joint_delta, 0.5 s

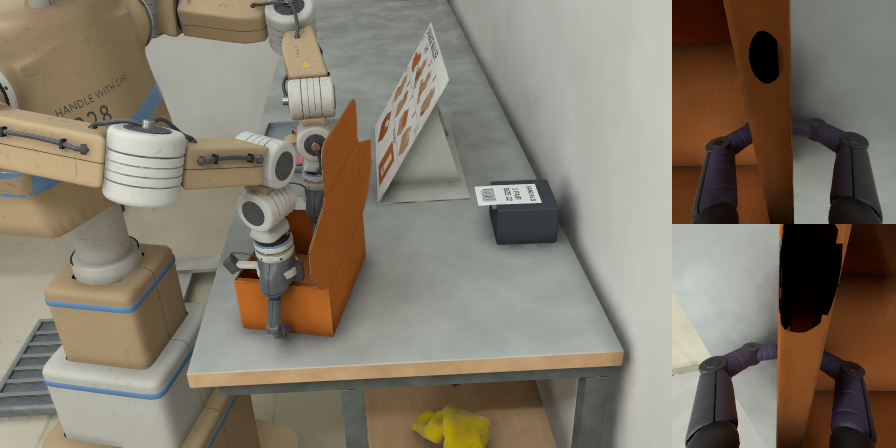R joints 83 6 -108 78 -68 -4 72, 389 -108 5, 1 2 -100, 0 100 2, 5, tips 0 -12 129, 0 10 127. L joints 86 7 -113 79 -65 0 73, 392 119 6, 0 -2 -100, 0 100 -2, 4, tips 0 12 130, 0 -9 129. Torso joints 516. Base. Camera 761 -977 726, -26 83 -49, 96 25 -8

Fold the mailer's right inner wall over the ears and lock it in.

R484481487466509503488524t500483500i500516501 L492498496496506497498523t500515501i500484501 T499 B500500500
